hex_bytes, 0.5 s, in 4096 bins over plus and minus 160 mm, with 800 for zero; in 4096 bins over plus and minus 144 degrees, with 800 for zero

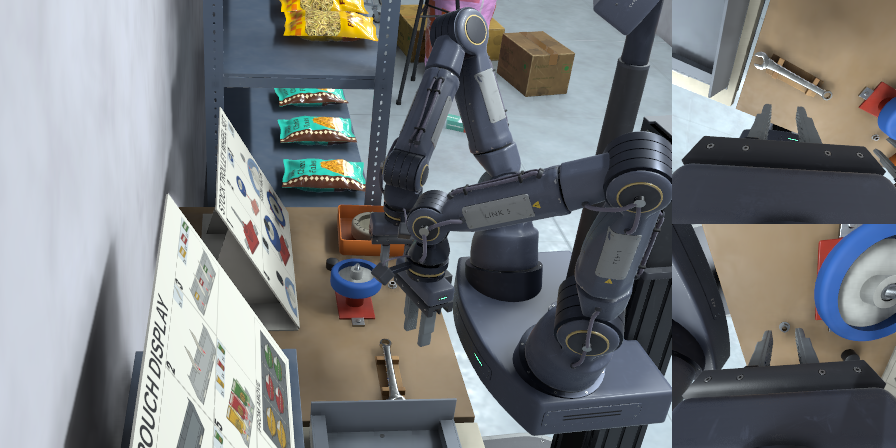R 175 982 1436, 0 100 0, -100 0 -10, 32. L 189 909 1149, 0 100 0, -44 0 90, 35. Camera 1025, 3 52 85, 100 -6 0

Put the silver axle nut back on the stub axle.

7FF80D8EE800800800B608087FA7FC800800800AF4
